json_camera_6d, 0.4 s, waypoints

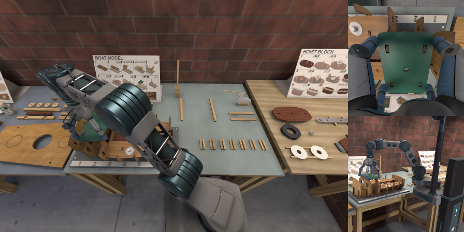R -361 42 631, 0 62 79, -70 -56 44, 153, tips 0 -86 158, 86 0 158, 0 86 158, -86 0 159. Base. Head 0 52. Camera 665, 0 -62 -78
{"arm": {"position": [-0.361, 0.042, 0.631], "rotation": [-0.710, 0.553, -0.435, -0.704, -0.559, 0.438], "gripper": 0.153, "thumb": [0.000, -0.086, 0.158], "index": [0.086, 0.000, 0.158], "middle": [0.000, 0.086, 0.158], "ring": [-0.086, 0.000, 0.159]}, "base": [0.000, 0.000, 0.000], "head": [0.001, 0.899]}

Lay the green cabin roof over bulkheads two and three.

{"arm": {"position": [-0.360, 0.043, 0.635], "rotation": [-0.710, 0.554, -0.435, -0.704, -0.559, 0.438], "gripper": 0.138, "thumb": [0.000, -0.071, 0.162], "index": [0.061, 0.000, 0.162], "middle": [0.000, 0.062, 0.163], "ring": [-0.062, 0.000, 0.163]}, "base": [0.000, 0.000, 0.000], "head": [0.001, 0.899]}
